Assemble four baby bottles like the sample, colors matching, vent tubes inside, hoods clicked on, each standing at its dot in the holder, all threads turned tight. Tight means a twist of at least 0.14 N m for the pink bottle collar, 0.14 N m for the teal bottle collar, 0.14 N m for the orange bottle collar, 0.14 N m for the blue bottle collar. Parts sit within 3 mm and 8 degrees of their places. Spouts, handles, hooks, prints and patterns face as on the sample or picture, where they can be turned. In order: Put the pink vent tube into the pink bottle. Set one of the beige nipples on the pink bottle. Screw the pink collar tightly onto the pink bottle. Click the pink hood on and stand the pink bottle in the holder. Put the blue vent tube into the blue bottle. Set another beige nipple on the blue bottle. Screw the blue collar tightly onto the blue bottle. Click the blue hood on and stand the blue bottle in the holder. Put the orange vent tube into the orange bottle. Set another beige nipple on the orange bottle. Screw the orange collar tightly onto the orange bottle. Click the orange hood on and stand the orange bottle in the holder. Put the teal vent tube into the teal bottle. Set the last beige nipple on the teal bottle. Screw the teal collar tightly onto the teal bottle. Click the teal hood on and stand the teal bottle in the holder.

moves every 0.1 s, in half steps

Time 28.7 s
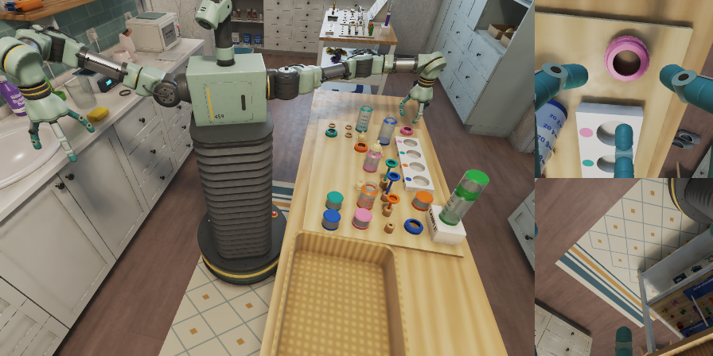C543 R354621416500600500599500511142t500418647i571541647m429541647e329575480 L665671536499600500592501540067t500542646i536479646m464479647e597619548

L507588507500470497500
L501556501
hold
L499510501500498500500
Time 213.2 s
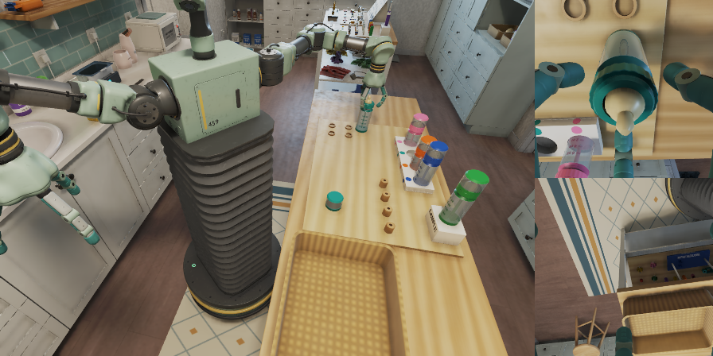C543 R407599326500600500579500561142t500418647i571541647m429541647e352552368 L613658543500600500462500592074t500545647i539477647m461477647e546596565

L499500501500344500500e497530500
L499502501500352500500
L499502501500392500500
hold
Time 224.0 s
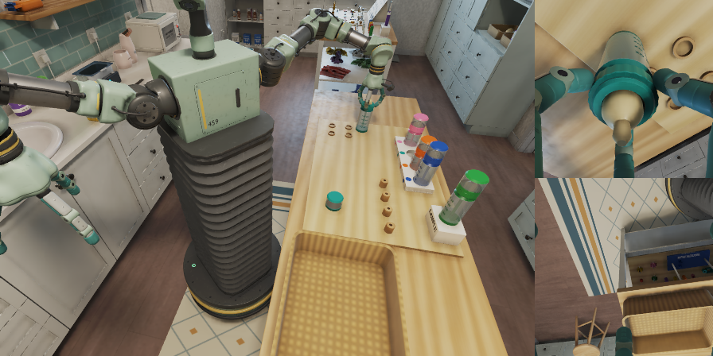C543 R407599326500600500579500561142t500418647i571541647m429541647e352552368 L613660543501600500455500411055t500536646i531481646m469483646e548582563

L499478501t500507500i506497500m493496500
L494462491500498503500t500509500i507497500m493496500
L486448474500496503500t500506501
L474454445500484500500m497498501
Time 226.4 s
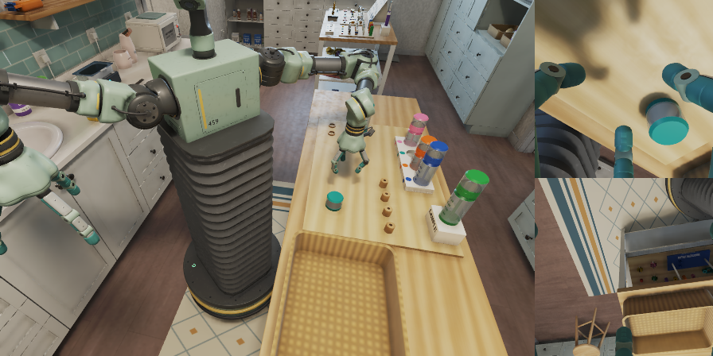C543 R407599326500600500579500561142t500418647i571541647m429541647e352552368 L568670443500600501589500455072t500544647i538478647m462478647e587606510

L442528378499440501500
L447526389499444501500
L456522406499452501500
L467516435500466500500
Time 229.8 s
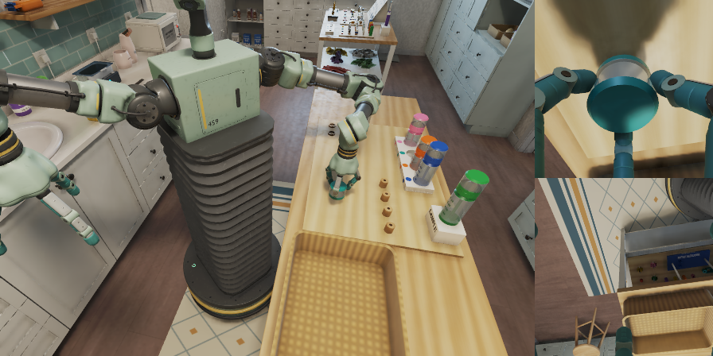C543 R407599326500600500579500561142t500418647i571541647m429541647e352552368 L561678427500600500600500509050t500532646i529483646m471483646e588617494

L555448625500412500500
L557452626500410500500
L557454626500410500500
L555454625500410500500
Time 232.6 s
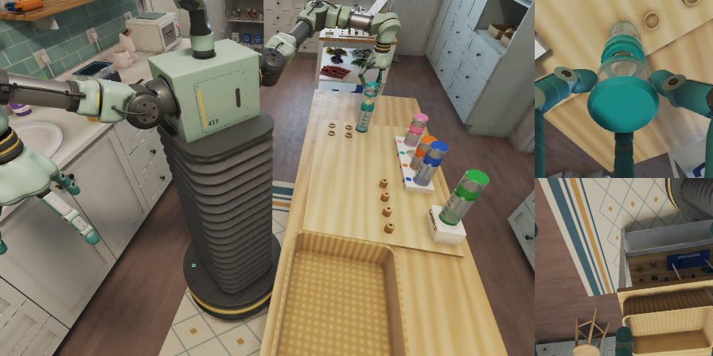C543 R407599326500600500579500561142t500418647i571541647m429541647e352552368 L613639543500600500403500524050t500533646i529484646m471484646e546575563

L500552503e506526503
L500556500e506528503
L499550501e501526504
L499540501
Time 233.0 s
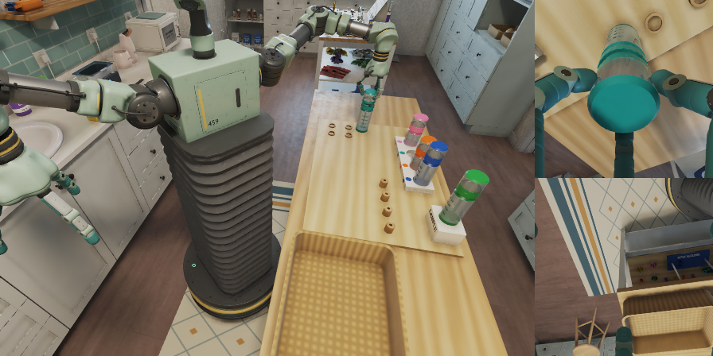C543 R407599326500600500579500561142t500418647i571541647m429541647e352552368 L613647543500600500403500524051t500533646i529484646m471484646e546580563

L499530501
L499526499
L499522499
L499524501
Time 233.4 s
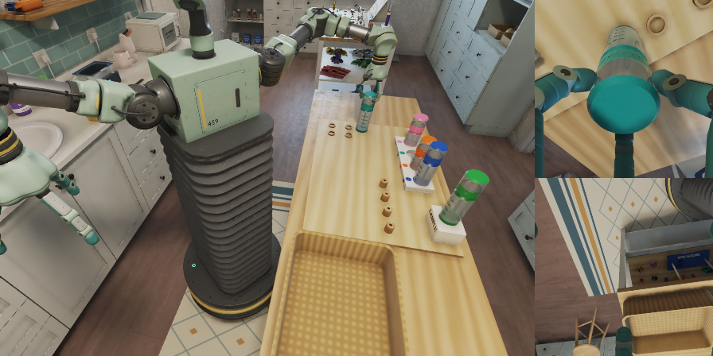C543 R407599326500600500579500561142t500418647i571541647m429541647e352552368 L613650543501600500403501524051t500533646i530484645m471484646e546581563

L499528501
L499530501
L500528503
hold
hold
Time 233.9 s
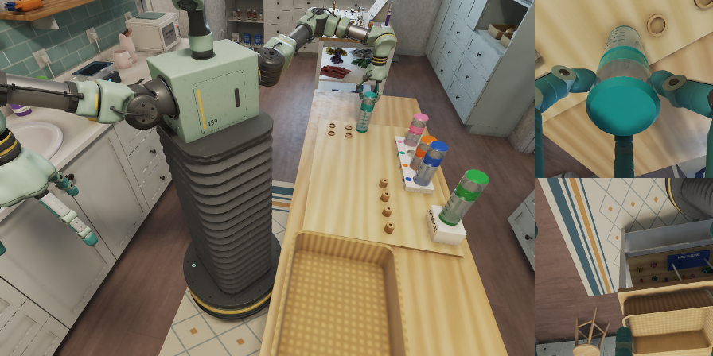C543 R406599326500600500579500561142t500418647i571541647m429541647e352552368 L613651543501600500403501524051t500533645i530484645m471483645e547582564

L500498503500502503500
L500470497500508503500
L504440476501524501500
L508420448500544500500
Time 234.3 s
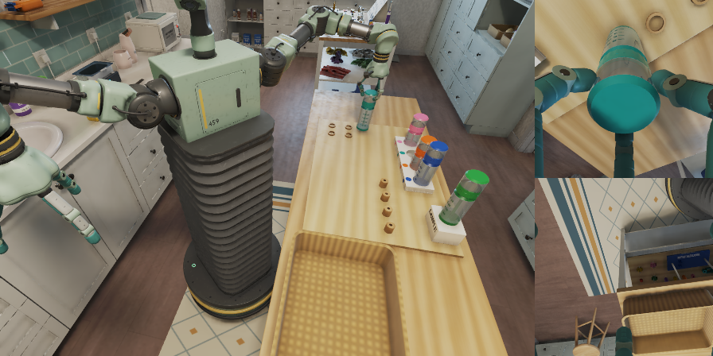C543 R407599326500600500579500561142t500418647i571541647m429541647e352552368 L613647542500600500404500528051t500533646i530484645m471484645e547580563

L509432412500558500500
L514460386500566500500e551498464
L518484373500566500500
L523496369500568500500t500484495i480510493m519511493
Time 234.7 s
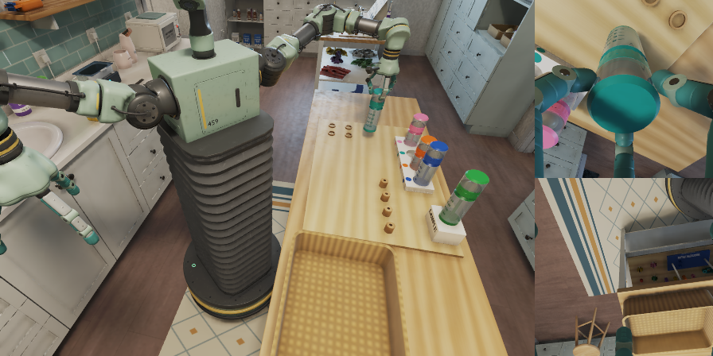C543 R407599326500600500579500561142t500418647i571541647m429541647e352552368 L616638523500600500422500562051t500533646i530484645m471484645e553577558

L531498372500566500500
L541498376500568500500
L566496393499566499500
L589496410499566499500
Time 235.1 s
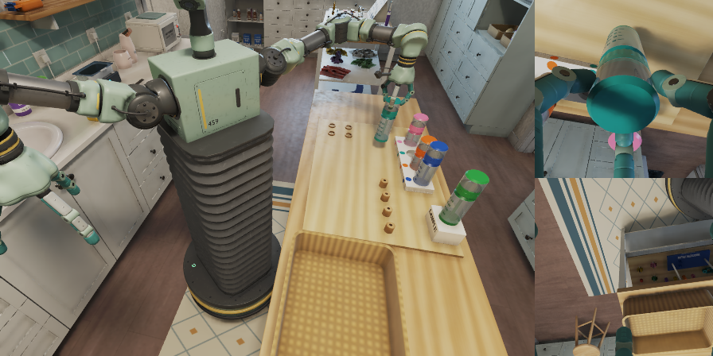C543 R407599326500600500579500561142t500418647i571541647m429541647e352552368 L624637503500600501451500587051t500533646i530483645m470483646e567583547

L601500429500562500500e593612386
L602502439499560501500e585604372
L601502443499558501500
L600500444500558500500
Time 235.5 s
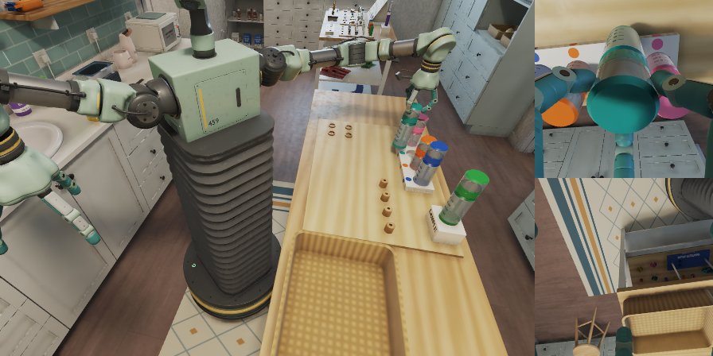C543 R407599326500600500579500561142t500418647i571541647m429541647e352552368 L642638494499600499483500598051t500533646i529483645m470483646e581599528

L590504449501556499500
L568518461501548496500
L547526476501536496500e520488435
L526522492501522496500e509492469
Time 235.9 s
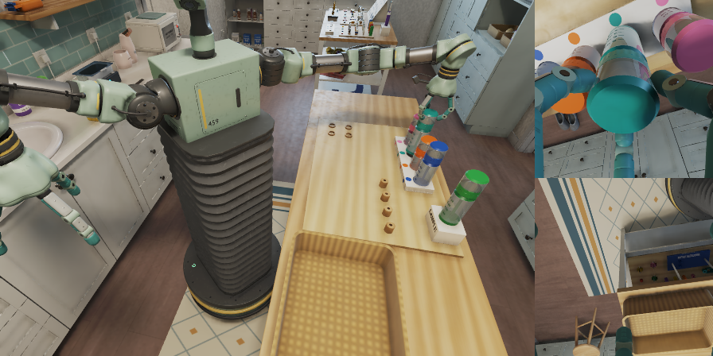C543 R407599326500600500579500561142t500418647i571541647m429541647e352552368 L653641487499600500509500600051t500533646i529483645m470483646e588599509

Li481512493m521511492
hold
hold
hold
hold
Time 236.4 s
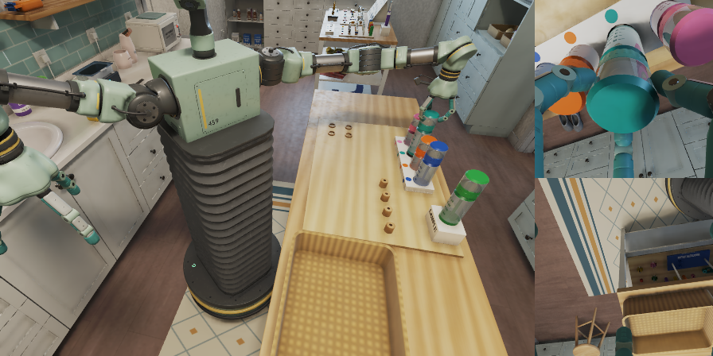C543 R407599326500600500579500561142t500418647i571541647m429541647e352552368 L654642487500600500512500599051t500533646i530484646m471483646e588598508

hold
L497498503
hold
L497498503
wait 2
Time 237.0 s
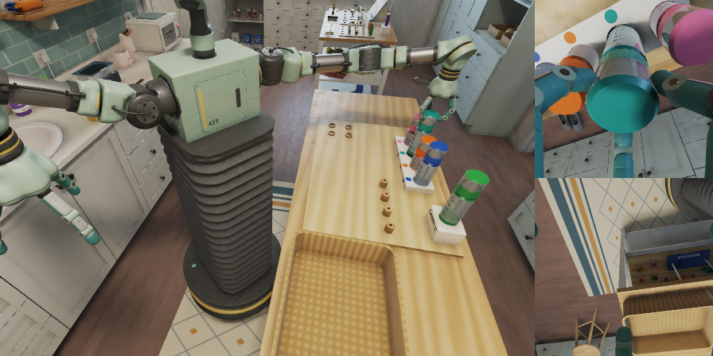C543 R407599326500600500579500561142t500418647i571541647m429541647e352552368 L654642487500600500511500599051t500533646i530484646m471483646e588598508

L497514500i479511492m519512492
L497526500
L497534500e499508507
L497532500e499506507
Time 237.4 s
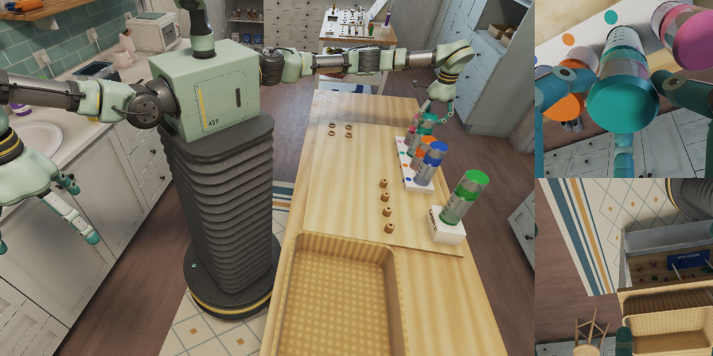C543 R407599326500600500579500561142t500418647i571541647m429541647e352552368 L654645487500600500512500599051t500533646i530483646m471483646e588599508

L497526500e501502504
L497520500e500502503
L499512501
hold
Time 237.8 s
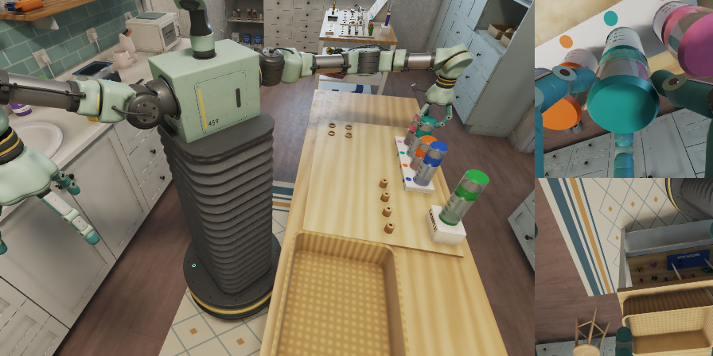C543 R407598326500600500579500561142t500418647i571541647m429541647e352552368 L654648487500600500512500599051t500533646i530483646m471483646e588600509

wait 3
Lt500492498i490506497m510506497
Lt500501500i499500500m501500500
Lt500501500i501499500m499499500
L497498500t500502500i502499500m498499500
L497486500t500503500i503498500m497498500
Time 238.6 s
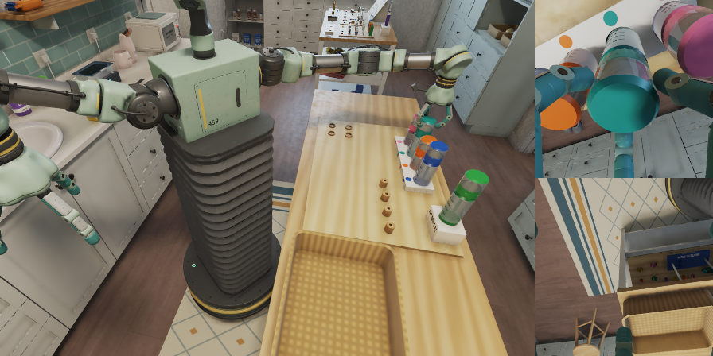C543 R407599326500600500579500561142t500418647i571541647m429541647e352552368 L653648487500600500511500599056t500536646i532482646m468482646e588600509

Re501498501 L496470501t500507500i505497500m495497500e501474501
L489452503m495497500e500466511
L477440503e493466521
L453434504t500502501i502498501e485472548
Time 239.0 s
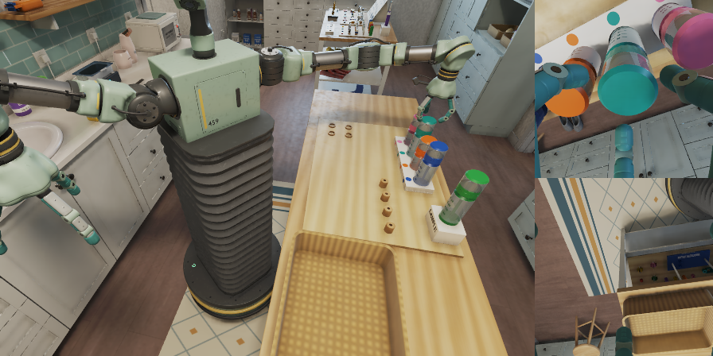C543 R407599326500600500579500561142t500418647i571541647m429541647e352552368 L652641487500600500511500599067t500542646i536480646m464479646e587595511

L431434501
L411440503
L404448502
L412462502
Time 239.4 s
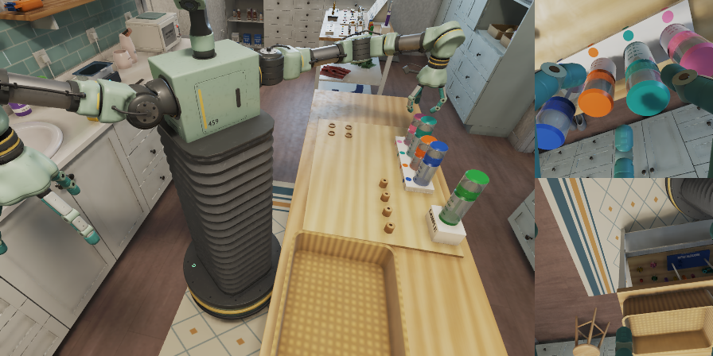C543 R407599326500600500579500561142t500418647i571541647m429541647e352552368 L638631487501600501511499599069t500543647i537478647m463479646e583593523

L428472501
L455486500
L476494501
hold
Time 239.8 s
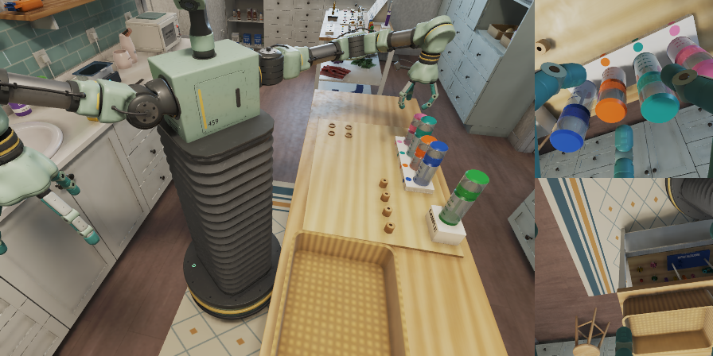C543 R407599326500600500579500561142t500418647i571541647m429541647e352552368 L631628486501600500511500599069t500543647i537478647m463479646e580592529

hold
hold
hold
hold
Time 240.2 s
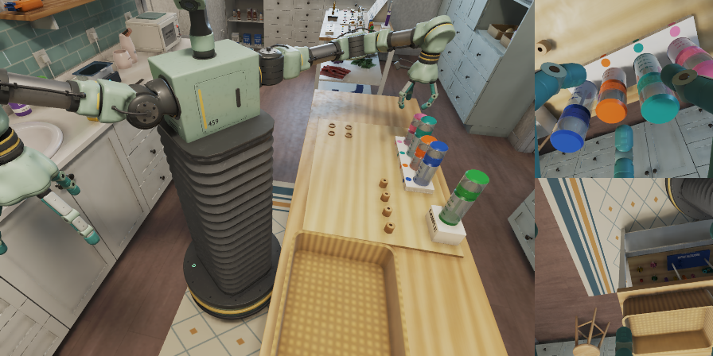C543 R407599326500600500579500561142t500418647i571541647m429541647e352552368 L631628487500600500511500599069t500543647i537478647m463479646e580592529

hold
hold
hold
hold
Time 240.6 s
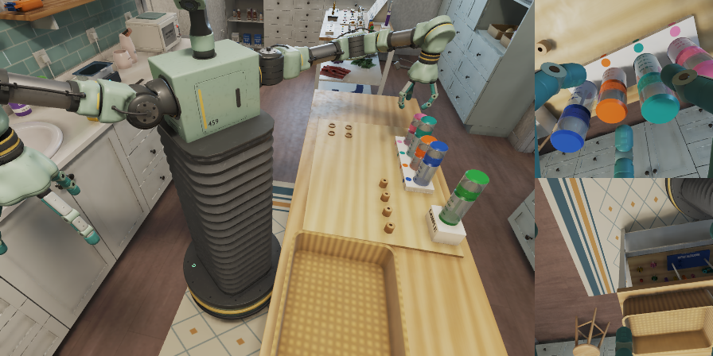C543 R407599326500600500579500561142t500418647i571541647m429541647e352552368 L631628486500600500511500599069t500543647i537478647m463479646e580592529

done
